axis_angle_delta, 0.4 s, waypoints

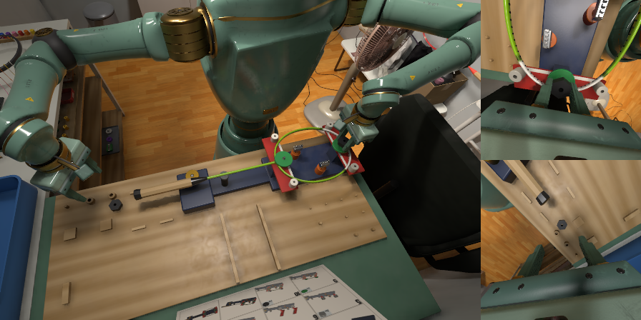R 282 -576 191, 0 1 -100, 84 -54 -1, 68. L 377 148 129, 0 1 -100, -99 14 1, 32. Base. Camera 631 -325 733, -45 21 -87, 37 93 3

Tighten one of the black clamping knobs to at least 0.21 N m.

right position: -0.1 0.0 0.0
left position: -0.1 -0.3 0.0; rotation: -0.02 0.01 -1.00 55.7; gripper: 0.0
base: 0.0 0.0 0.0
